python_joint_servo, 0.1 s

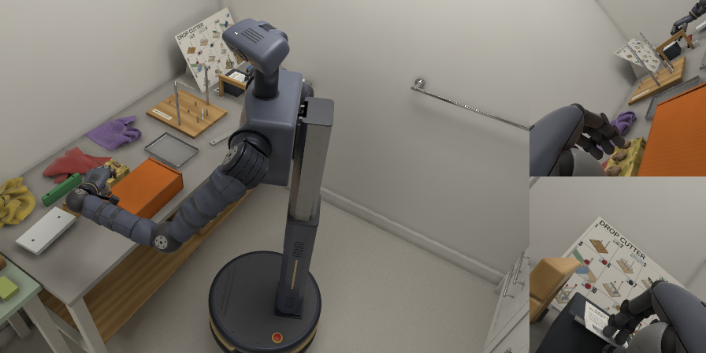R joints -33 41 51 48 -24 45 69, 231 -802 84, 63 -29 -72, 65 -30 70, 5, tips 15 36 125, 24 56 126, 6 57 125, -10 40 66, -22 39 60. L joints 39 19 -26 68 95 -77 -76, 578 69 153, 3 -50 -86, -4 86 -50, 44, tips 15 -17 125, 21 -76 125, 4 -76 125, -13 -77 122, -27 -79 109. Torso joints 798. Base. Camera -74 1093 1312, 7 -71 -70, -99 -14 4
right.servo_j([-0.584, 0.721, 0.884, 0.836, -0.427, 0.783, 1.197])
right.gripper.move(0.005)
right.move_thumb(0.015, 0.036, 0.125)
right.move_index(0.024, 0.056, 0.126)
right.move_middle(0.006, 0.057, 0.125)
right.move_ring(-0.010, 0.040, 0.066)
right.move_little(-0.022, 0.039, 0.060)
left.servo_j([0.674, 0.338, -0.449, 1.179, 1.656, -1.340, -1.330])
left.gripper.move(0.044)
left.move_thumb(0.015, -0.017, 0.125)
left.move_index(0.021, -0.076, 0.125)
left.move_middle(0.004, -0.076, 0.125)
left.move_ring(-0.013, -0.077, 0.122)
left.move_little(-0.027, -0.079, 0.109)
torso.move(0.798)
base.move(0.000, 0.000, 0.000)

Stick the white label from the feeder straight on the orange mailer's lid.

right.servo_j([-0.580, 0.724, 0.881, 0.831, -0.428, 0.784, 1.196])
right.gripper.move(0.000)
right.move_thumb(0.015, 0.041, 0.124)
right.move_index(0.024, 0.054, 0.125)
right.move_middle(0.006, 0.053, 0.125)
right.move_little(-0.021, 0.039, 0.060)
left.servo_j([0.675, 0.337, -0.450, 1.177, 1.655, -1.339, -1.330])
left.move_index(0.021, -0.077, 0.125)
left.move_little(-0.028, -0.079, 0.110)
